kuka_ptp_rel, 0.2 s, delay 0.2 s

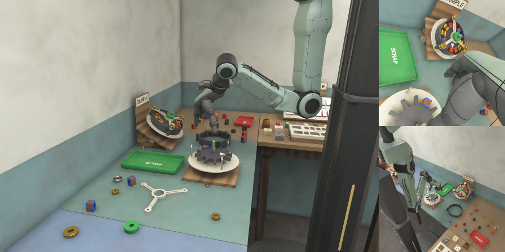R joints -27 -10 131 -32 -108 59, 411 63 179, -6 6 -100, 69 -72 -9, 80, tips 20 -11 147, 20 123 149, 8 53 89, -13 48 79. Torso joints 767. Base. Camera 204 1029 512, 26 -91 -32, -96 -27 0

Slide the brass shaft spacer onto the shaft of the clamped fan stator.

PTP_REL {A1 -3.04, A2 4.06, A3 -2.93, A4 0.88, A5 1.45, A6 -3.64}
GRIP(54.7)
SET_thumb({thumb_x 0.2, thumb_y 6.2, thumb_z 0.5})
SET_index({index_x 0.1, index_y -7.5, index_z 0.1})
